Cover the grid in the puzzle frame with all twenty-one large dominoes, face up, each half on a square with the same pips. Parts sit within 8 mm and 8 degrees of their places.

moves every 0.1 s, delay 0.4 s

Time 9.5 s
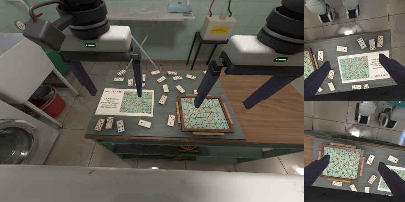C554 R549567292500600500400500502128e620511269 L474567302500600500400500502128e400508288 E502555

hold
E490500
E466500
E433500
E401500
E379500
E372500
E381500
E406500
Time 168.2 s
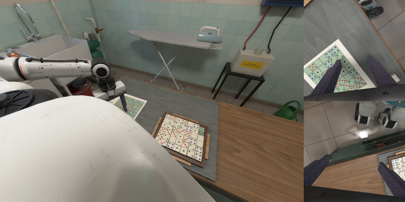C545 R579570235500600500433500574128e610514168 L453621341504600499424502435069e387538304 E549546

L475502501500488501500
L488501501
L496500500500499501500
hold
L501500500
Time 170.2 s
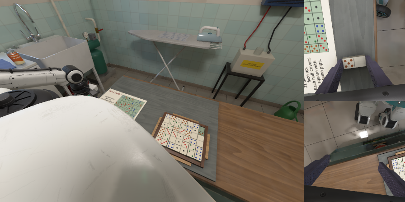C545 R579570235500600500433500574128e610514168 L422630344500600501465501406059e381536286 E549546

L524491495499515500500
L538495493499525500500
L550495491500532500500e509502531
L557495490500536500500e513506539
L559496490500538500500
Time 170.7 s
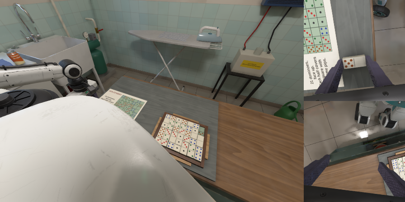C545 R579570235500600500433500574128e610514168 L424623344500600501460501408059e381536285 E549546

L560497489500539499500
L560498489500539499500
L560499489500539500500
L560499489499539500500
L561499490499539499500
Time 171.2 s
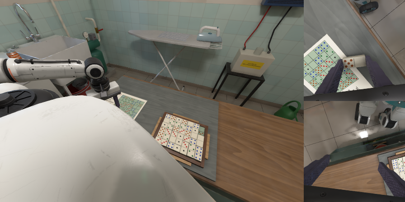C545 R579569235500600500433500574128e610514168 L451620339499600500415500448059e387536304 E549546

L560500490500539499500e558504541
L560501489500538499500e562500535
L560500489500538499500e564500527
L560501489500539499500
L560502489500539499500
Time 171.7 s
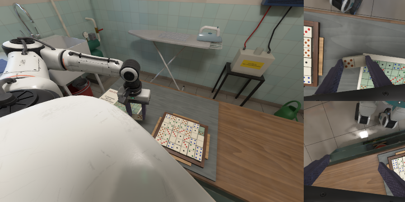C545 R579569235500600500433500574128e610514168 L485620333499600500402500521059e411539333 E549546

L561501489500539499500
L561501489500539499500
L560502489500539499500e559500496
L559502489500538499500e559499490
L557501491501536498500
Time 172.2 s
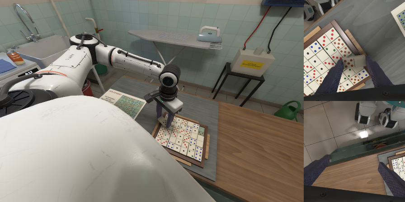C545 R579570235500600500433500574128e610514168 L518621327499600500443500582059e447541347 E549546

L551501491501533498500
L538502493500525499500
L525501496500516499500
L512501500500508499500
L504500501
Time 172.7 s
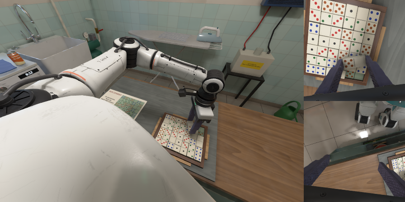C545 R579571235500600500433500574128e610514168 L551622322499600500513500599059e481542344 E549546

hold
hold
L500505501
L500510502
L497510500
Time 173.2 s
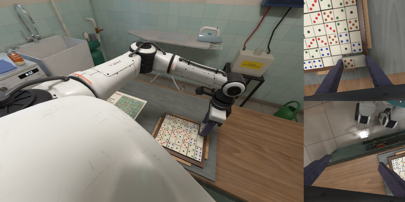C545 R579571235500600500433500574128e610514168 L563623319500600500540500592059e492544339 E549546

L494507498
L495504498498500501500
L499502500496500502500
L501502501494500503500
L500502500493500503510
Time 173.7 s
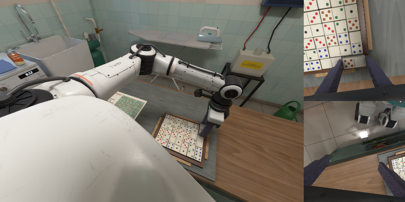C545 R579571235500600500433500574128e610514168 L563626319500600500540500592059e492545339 E549546

L500501500
hold
L500500500500500500500
hold
hold
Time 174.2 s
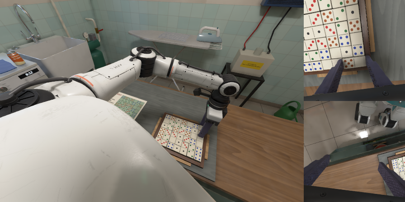C545 R579571235500600500433500574128e610514168 L562628319496599490540510591059e492547339 E549546

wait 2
L500493500501500499500
L499486501502500499540
L494484501502500499540e493489505
L487485499501500500540e488488507
L478481499501500500540
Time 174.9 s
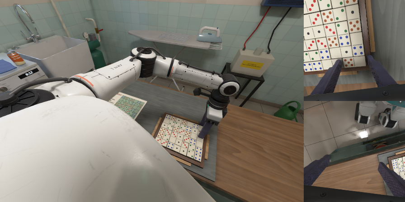C545 R579571235500600500433500574128e610514168 L562628319496599490540511591069e492548339 E549546

L471475499502500499526
L468471499502500499500
L466470498502500500500
L466470498502500500500
L466470498502500500500
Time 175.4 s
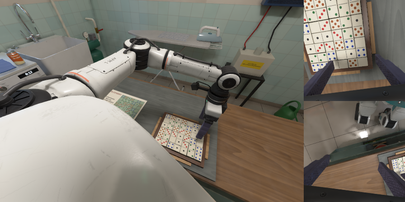C545 R579570235500600500433500574128e610514168 L556618319497600494540507591109e486541342 E549546

L468472499
L471475499501500500500e473487502
L478481499e481488500
L485487499
L493494500500500501500
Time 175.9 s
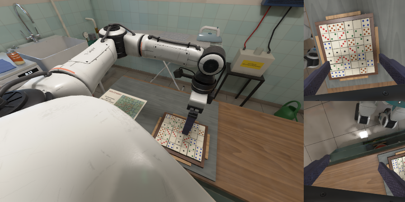C545 R579570235500600500433500574128e610514168 L538602318500600499540501592128e468533347 E549546

hold
hold
hold
hold
hold
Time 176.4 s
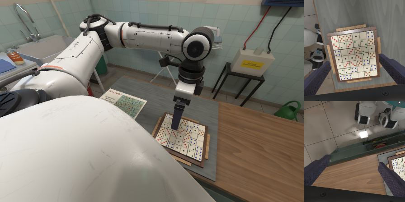C545 R579570235500600500433500574128e610514168 L527593318501600500540500592128e458529348 E549546

hold
hold
hold
hold
hold
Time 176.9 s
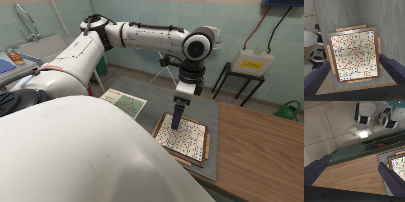C545 R579570235500600500433500574128e610514168 L527593318500600500540500592128e458529348 E549546

hold
hold
hold
hold
hold
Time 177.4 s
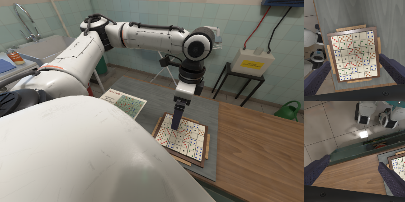C545 R579570235500600500433500574128e610514168 L527593318500600500540500592128e458529348 E549546

done
